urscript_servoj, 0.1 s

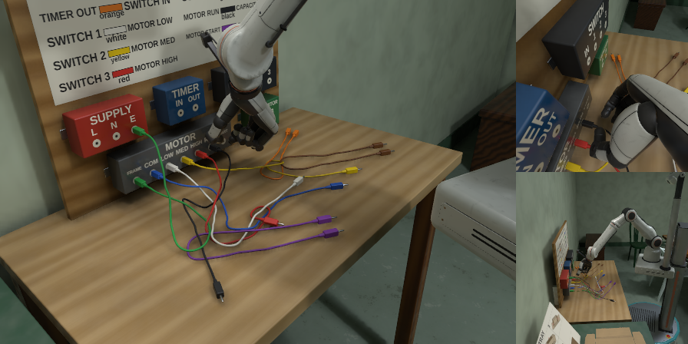R joints -35 41 98 138 -39 -8, 677 314 74, 37 43 -82, 32 -89 -32, 10, tips 24 44 155, 25 89 157, 9 62 105, -14 57 94, -31 55 85. Torso joints 576. Base. Camera -189 637 497, 79 -37 -48, -44 -90 -4
servoj([-0.6044, 0.7132, 1.7117, 2.4125, -0.6783, -0.1465])
rq_move(237)
set_thumb([0.024, 0.044, 0.155])
set_index([0.025, 0.089, 0.157])
set_middle([0.009, 0.062, 0.105])
set_ring([-0.014, 0.057, 0.094])
set_little([-0.031, 0.055, 0.085])
set_torso([0.576])
set_base([0.000, 0.000, 0.0000])

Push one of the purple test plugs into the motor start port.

servoj([-0.5926, 0.7076, 1.7207, 2.4009, -0.6634, -0.1704])
rq_move(236)
set_thumb([0.024, 0.044, 0.154])
set_index([0.025, 0.089, 0.156])
set_ring([-0.014, 0.057, 0.093])
set_little([-0.030, 0.056, 0.084])
set_base([0.000, 0.000, -0.0001])
